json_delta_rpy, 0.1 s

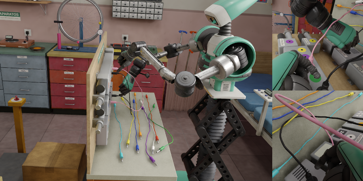R 562 -147 950, 66 -29 -69, -4 91 -42, 15, tips 17 26 124, 15 68 125, 7 44 66, -10 42 59, -21 40 53. L 578 -16 1138, 65 -2 -76, 14 99 9, 14, tips 17 -27 124, 15 -69 126, 6 -44 65, -10 -42 59, -22 -41 54. Base. Camera 561 1454 1590, -6 -93 -36, -100 4 6

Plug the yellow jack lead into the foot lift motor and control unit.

{"right": {"position": {"x": -13.9, "y": 1.7, "z": 6.6}, "rotation": {"roll": 0.0, "pitch": -0.2, "yaw": -0.5}, "grip": 0.16, "thumb": {"thumb_x": -1.2, "thumb_y": -0.1, "thumb_z": 0.1}, "middle": {"middle_x": 0.0, "middle_y": -1.5, "middle_z": 2.2}, "ring": {"ring_x": -0.9, "ring_y": 1.4, "ring_z": 3.2}}, "left": {"position": {"x": -8.8, "y": 0.1, "z": 2.2}, "rotation": {"roll": 0.1, "pitch": -0.1, "yaw": 1.0}, "grip": 0.18, "middle": {"middle_x": 0.0, "middle_y": -0.1, "middle_z": -1.2}, "ring": {"ring_x": 1.1, "ring_y": 2.7, "ring_z": 2.3}, "little": {"little_x": -0.2, "little_y": -1.4, "little_z": 1.7}}}
